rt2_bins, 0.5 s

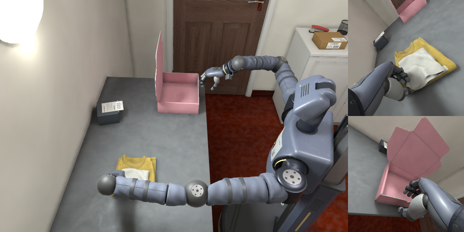R 524 -287 965, 17 0 -98, 98 1 17, 39, tips 15 20 124, 21 74 125, 4 74 125, -13 75 122, -28 76 109. L 685 383 846, -1 3 -100, -43 90 3, 13, tips 16 -33 124, 21 -61 125, 4 -60 125, -12 -60 121, -28 -62 109. Base. Camera 255 853 1879, 27 -66 -70, -92 -39 1

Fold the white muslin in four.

0 128 128 128 128 128 128 151 128 128 128 128 128 128 128 128 128 128 128 128 128 128 128 126 134 128 128 127 124 171 128 132 128 128 125 128 128 123 128 128 123 128 128 123 128 128 128 128
